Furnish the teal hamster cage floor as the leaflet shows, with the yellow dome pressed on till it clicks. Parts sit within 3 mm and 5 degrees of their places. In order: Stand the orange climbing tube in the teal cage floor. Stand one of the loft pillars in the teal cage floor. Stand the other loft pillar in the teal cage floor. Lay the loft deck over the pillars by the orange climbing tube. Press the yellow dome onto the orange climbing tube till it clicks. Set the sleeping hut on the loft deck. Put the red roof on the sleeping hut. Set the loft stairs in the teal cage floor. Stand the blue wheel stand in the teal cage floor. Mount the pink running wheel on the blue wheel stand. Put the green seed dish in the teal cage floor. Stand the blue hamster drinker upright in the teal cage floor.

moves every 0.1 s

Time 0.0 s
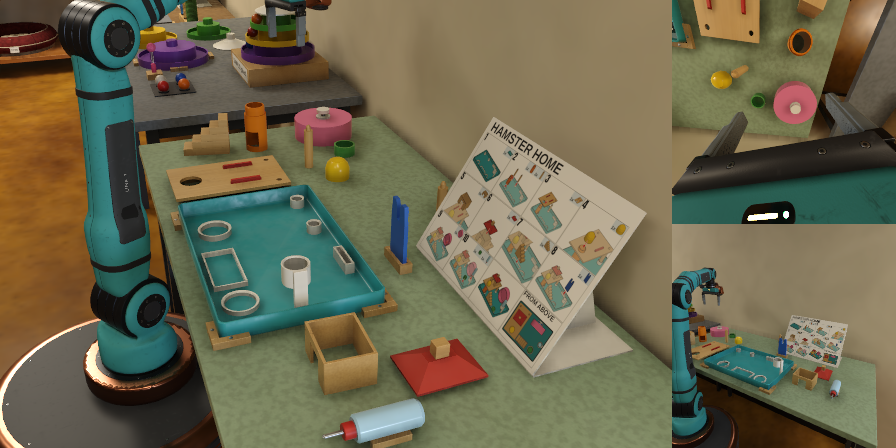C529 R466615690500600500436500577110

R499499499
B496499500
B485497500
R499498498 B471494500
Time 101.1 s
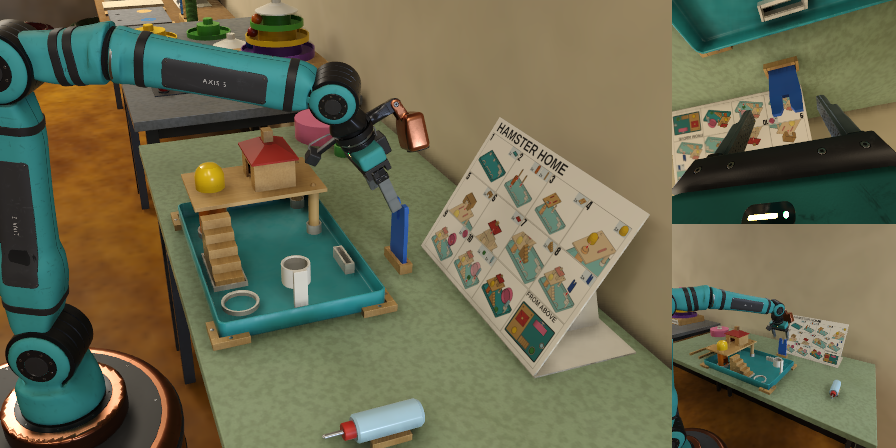C529 R522650540539591515465499594086

R516537508
R517539508
R517539507
R514532506
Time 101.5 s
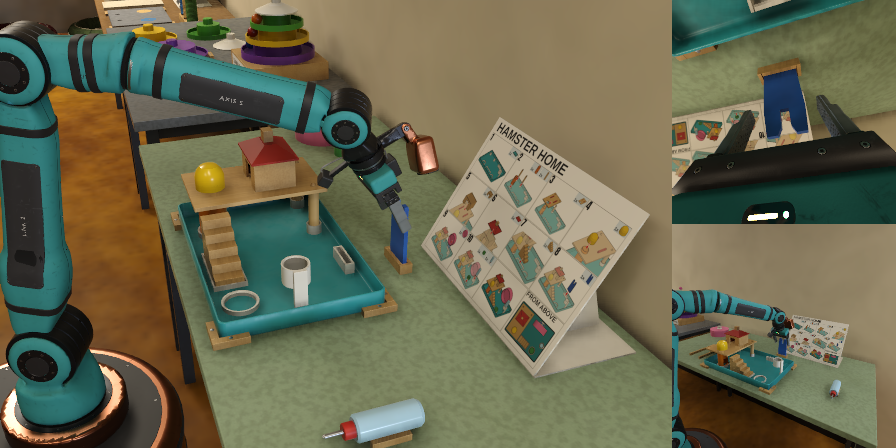C529 R528663542540590515466500594086

R510525504
R506517503
R503509502
R501504501
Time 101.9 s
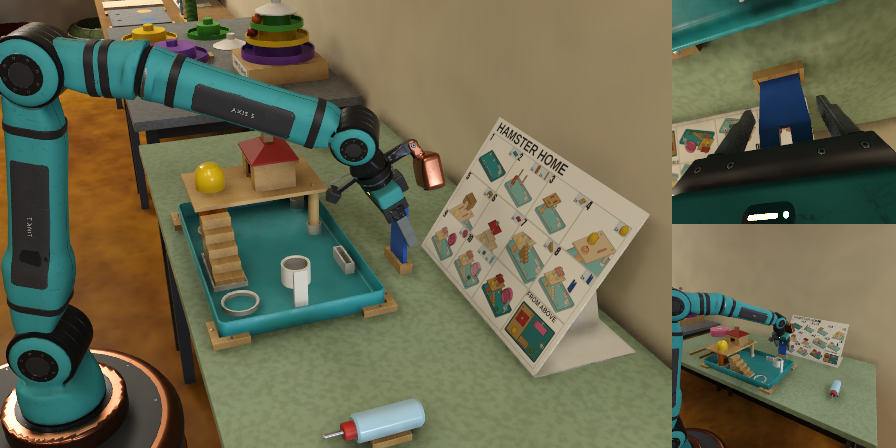C529 R531670544540590515466500594086

hold
hold
R499498500499500500460
hold
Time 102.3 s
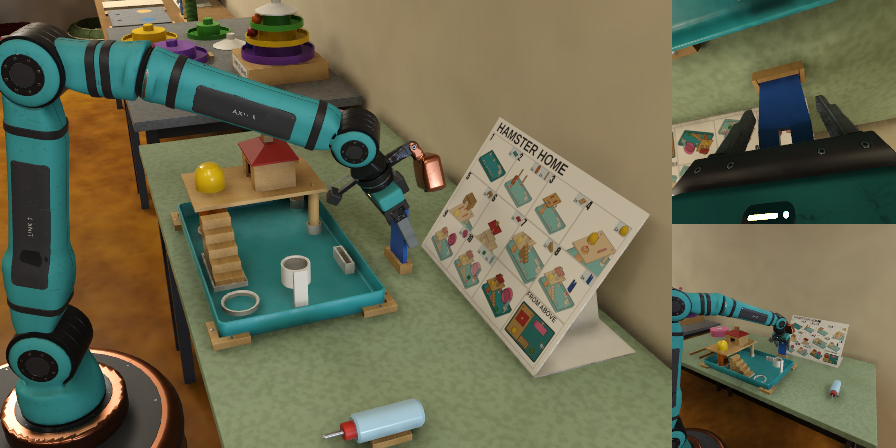C529 R531671544540590515466500594074

hold
hold
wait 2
R498488500
R496477500
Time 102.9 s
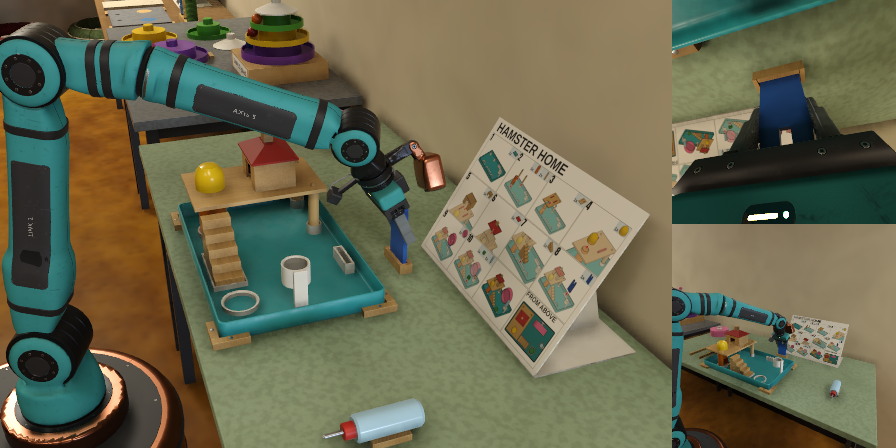C529 R531670544540591514466500594059

R486464499
R473459497
R455463495
R443473494
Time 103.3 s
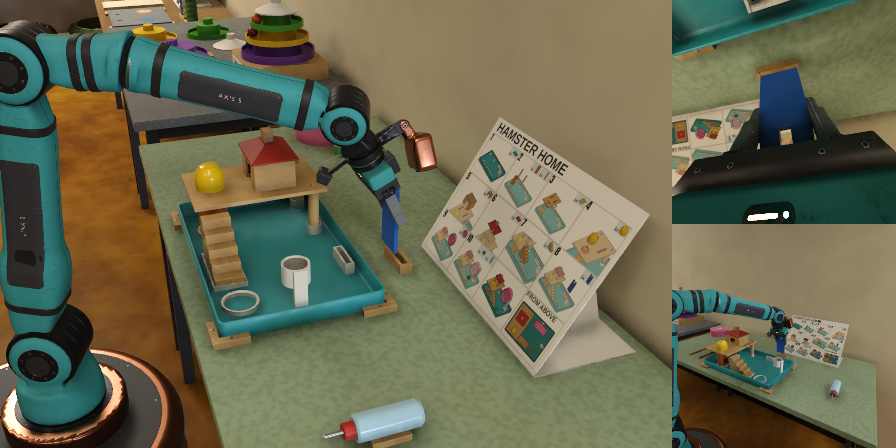C529 R525659543540590514466500594059

R439488493
R443499494
R459510495
R475516497
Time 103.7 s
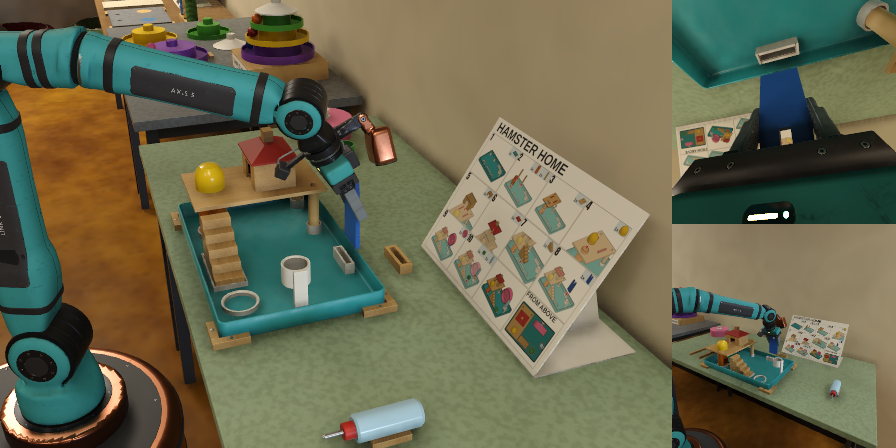C529 R507657541541590514466500594059

R489515499
R496511500
hold
R498501500
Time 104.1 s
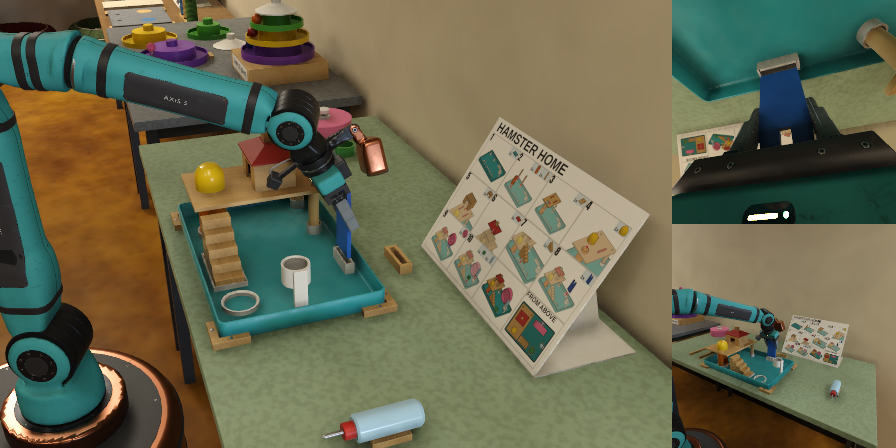C529 R505661540540591514466500594059

hold
hold
R499499500
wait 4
R499500500501500500500
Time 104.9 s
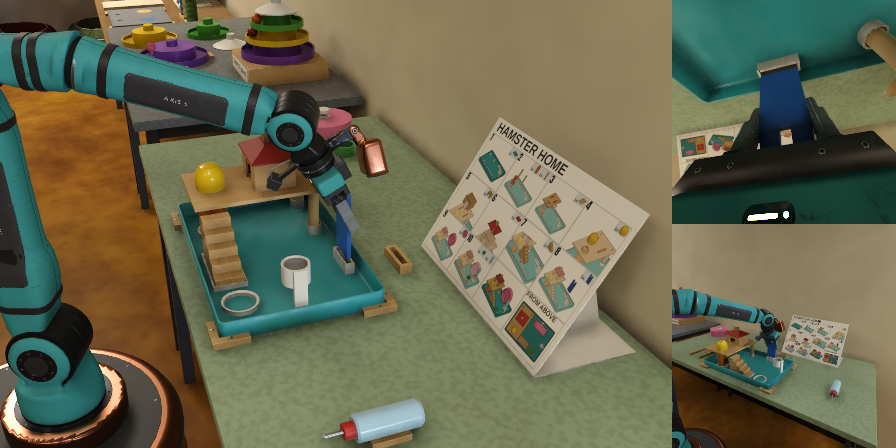C529 R505662540540591514466500594059

R499501500
R499502500
R499503500
R498504500
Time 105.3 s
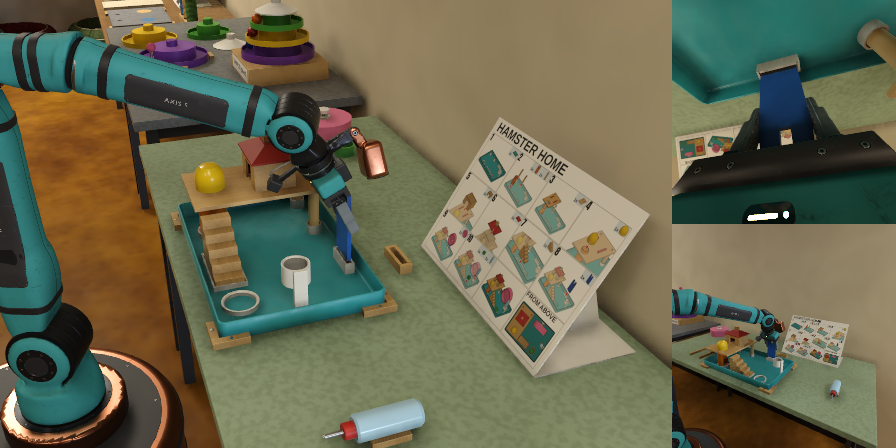C529 R505663540540590515466499594059

R498505500
R498505500
R499505501
R499505501
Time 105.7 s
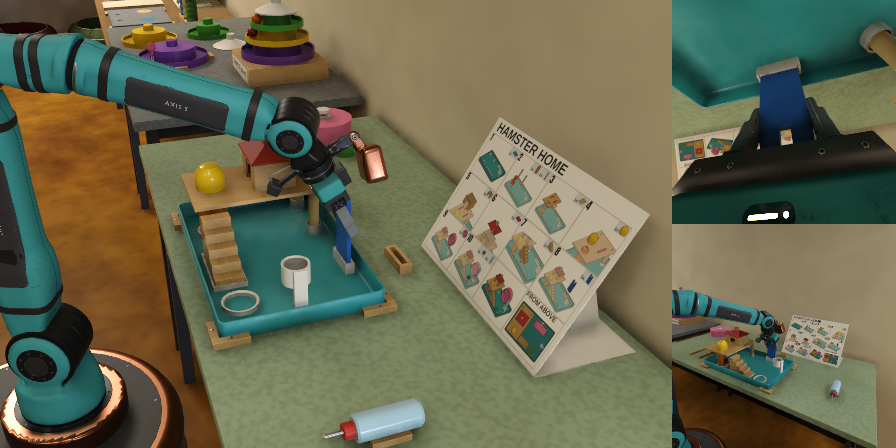C529 R505665540540590515466499594059

R499505500500500501500
R499505500
R499505500
R498505500
